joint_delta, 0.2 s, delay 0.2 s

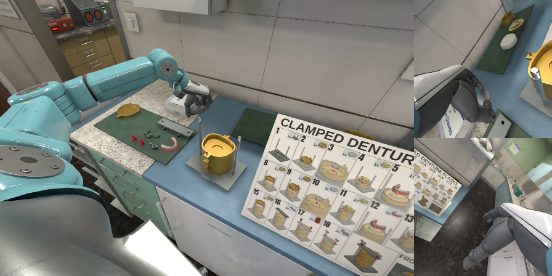R joints 78 108 -18 112 112 -102 15, 251 -468 434, 0 0 -100, 100 1 0, 96, tips 15 -12 123, 21 106 124, 4 106 125. L joints 48 73 -39 97 76 -60 4, 506 423 129, -1 0 -100, -97 26 1, 18, tips 17 -22 107, 18 -64 109, 6 -45 65. Torso joints 373. Base. Head 40 44. Camera 110 53 524, 55 46 -70, 64 -77 0

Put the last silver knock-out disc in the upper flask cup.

R504502495502501502500500t500500500 L588396468534459412522485t499498498i501506498m500500500 T501 B500500500
